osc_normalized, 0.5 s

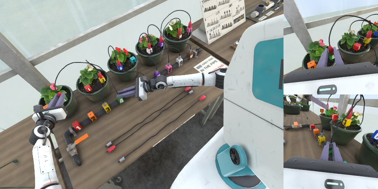R 658 13 75, 60 73 -34, 77 -64 0, 13. L 793 272 187, 82 -47 -33, -50 -87 0, 23. Base. Camera 133 165 813, 49 -28 -83, -63 -77 -12

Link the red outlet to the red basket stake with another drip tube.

[-0.061, -0.069, 0.029, 0.000, 0.000, 0.000, 0.53, -0.075, 0.046, 0.028, 0.000, 0.000, 0.000, 0.59, 0.000, 0.000, 0.000]
